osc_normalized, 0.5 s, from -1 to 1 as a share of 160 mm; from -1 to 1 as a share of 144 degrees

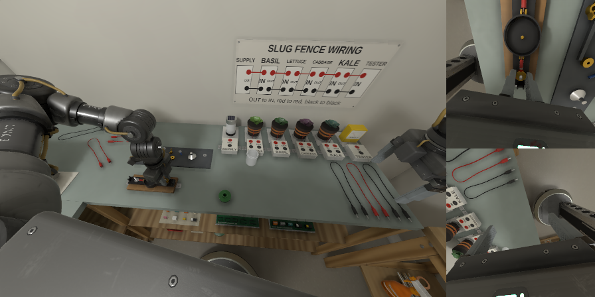R 428 -355 270, 0 0 -100, -100 -7 0, 110. L 376 335 48, 0 0 -100, 100 -2 0, 20. Base. Camera 126 19 613, 64 16 -75, 24 -97 0

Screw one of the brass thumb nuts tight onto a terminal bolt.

[0.000, 0.000, 0.000, 0.000, 0.000, 0.000, -1.00, 0.002, -0.002, -0.001, 0.000, 0.000, -0.385, 1.00, 0.000, 0.000, 0.000]
